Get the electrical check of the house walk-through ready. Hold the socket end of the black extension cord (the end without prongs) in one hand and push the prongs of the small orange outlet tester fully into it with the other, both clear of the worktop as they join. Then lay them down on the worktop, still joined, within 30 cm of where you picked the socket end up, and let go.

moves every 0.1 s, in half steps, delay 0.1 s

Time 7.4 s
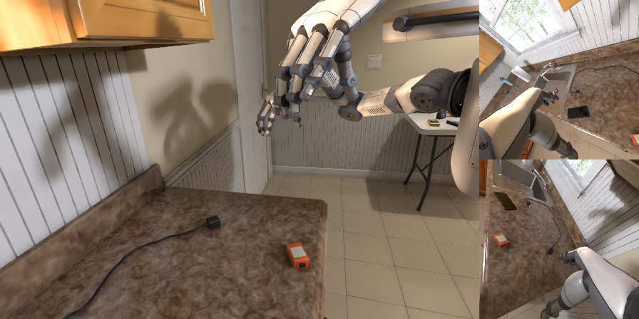C522 R528554443501600500411501455096t515488623i521606624m504606625r487607622l472604602e592550477 L525515339499600500589500546096t515512623i521394624m504394625r487393622l472396602e599500321

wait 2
Li501500500r500511501l500502501
Li502500500m501500500r500542494l502524507
Li502500500m502500500r502563467l506554496
Lr503550448l507560468
Ll505537455
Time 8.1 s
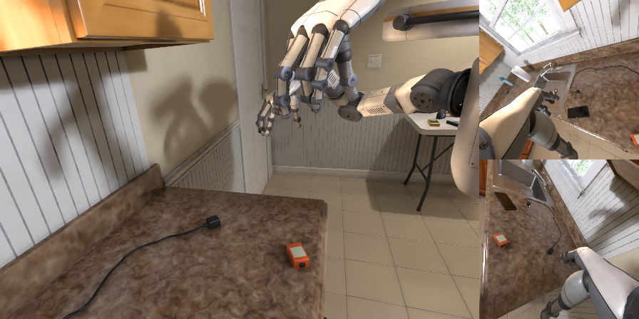C522 R528554443501600500411501455096t515488623i521606624m504606625r487607622l472604602e592550477 L525515339499600500589500546096t515512623i523395624m505394625r488451602l476439605e599500321

Ll501510465
Ll500500486
Lr500499495l500499494
hold
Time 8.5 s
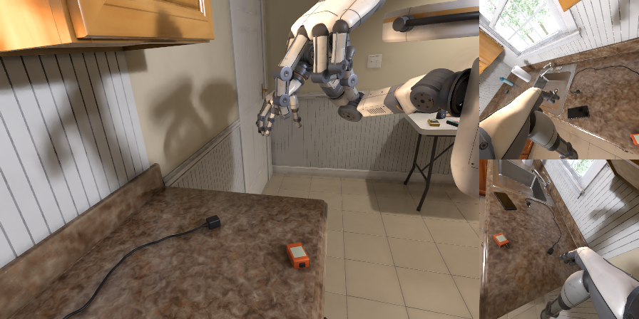C522 R528554443501600500411501455096t515488623i521606624m504606625r487607622l472604602e592550477 L525515339499600500589500546096t515512623i523394624m506394625r490461570l478462563e599500321

Ri501500500r500489501l500498501
Ri502500500m501500500r500458494l502476507
Ri502500500m502500500r502437467l506446496
Rm502500500r503450448l507440468
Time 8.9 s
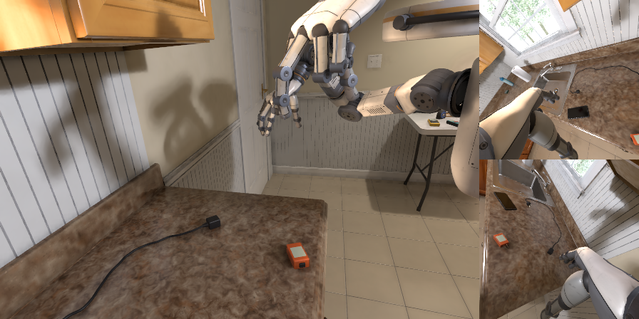C522 R528554443501600500411501455096t515488623i522605624m504606625r487589622l472597606e592550477 L525515339499600500589500546096t515512623i523394624m506394625r490460566l479461560e599500321

Rl505463455
Rr501497480l501490465
Rl500500486
Rt500501500i500499500m500499500r500501495l500501494
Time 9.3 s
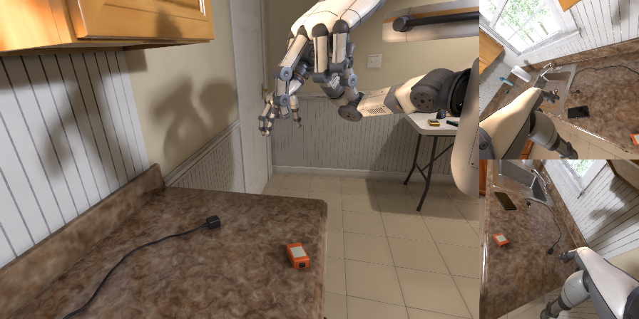C522 R528554443501600500411501455096t515488623i523606624m506606625r490539570l478538564e592550477 L525515339499600500589500546096t515512623i523394624m506394625r490460566l479461560e599500321

Rt500505501i500492501m500495500
R499502496
R499512485496502499500t500507501m500495500
R499526470492506498500m500495500
